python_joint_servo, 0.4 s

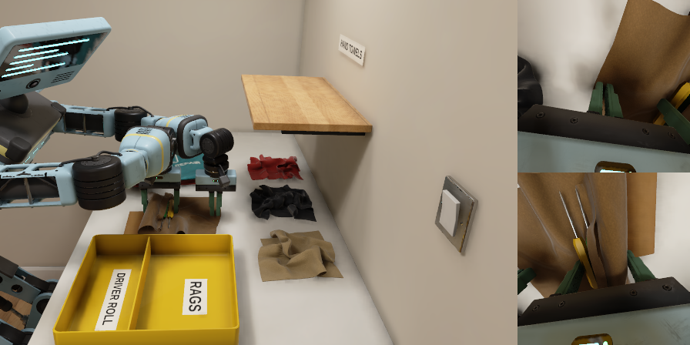R joints 132 13 -94 91 97 -87 -12, 508 0 24, -1 1 -100, -100 0 1, 74. L joints 125 -8 -84 33 85 -94 -49, 660 -4 18, 0 1 -100, -100 0 0, 6. Torso joints 272. Base. Camera 627 -1196 661, 12 91 -40, 99 -10 5
right.servo_j([2.295, 0.219, -1.637, 1.584, 1.684, -1.524, -0.215])
right.gripper.move(0.074)
left.servo_j([2.188, -0.145, -1.472, 0.578, 1.484, -1.635, -0.851])
left.gripper.move(0.006)
torso.move(0.272)
base.move(0.000, 0.000, 0.000)

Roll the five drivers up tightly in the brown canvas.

left.servo_j([2.184, -0.144, -1.472, 0.580, 1.482, -1.632, -0.850])
left.gripper.move(0.008)
